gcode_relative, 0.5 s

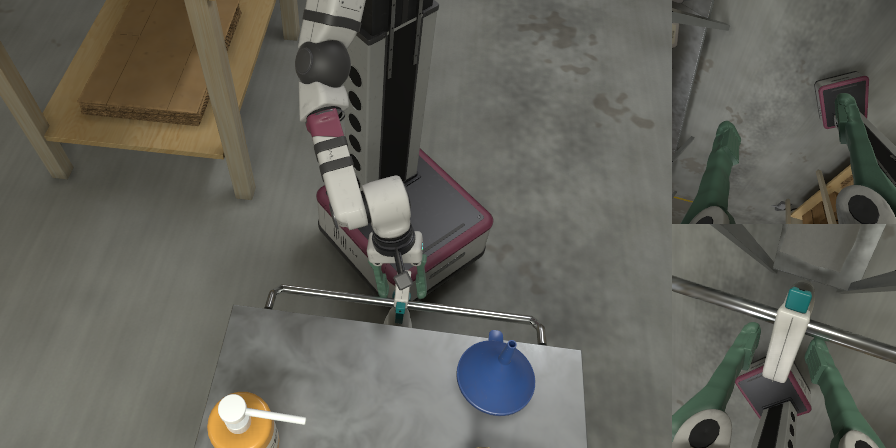R 433 -407 813, 25 1 -97, -67 -72 -18, 50. L 532 383 1120, 0 0 -100, 0 -100 0, 100. Camera 809 -795 1800, -46 31 -83, 59 81 -3

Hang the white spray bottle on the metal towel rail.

T1 G91 G1 X-13.4 Y-0.6 Z81.8 A-0.2 B0.0 C-0.1 S79.7
T2 G91 G1 X0.3 Y-0.5 Z0.0
